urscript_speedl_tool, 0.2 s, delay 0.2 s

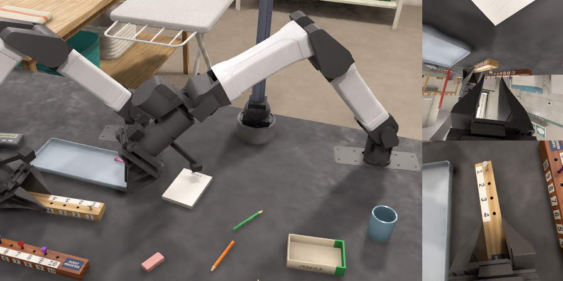R -352 702 707, 58 81 -12, -20 0 -98, 34. L -165 650 704, -74 64 -21, 25 -3 -97, 32. Camera 719, 0 61 80, 100 0 0

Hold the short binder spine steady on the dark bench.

speedl(in_tool([0.028, -0.005, 0.021, 0.08, 0.02, -0.08]), a=5) # right
rq_move(172) # right
speedl(in_tool([0.000, 0.000, 0.000, 0.00, 0.00, 0.00]), a=5) # left
rq_move(146) # left
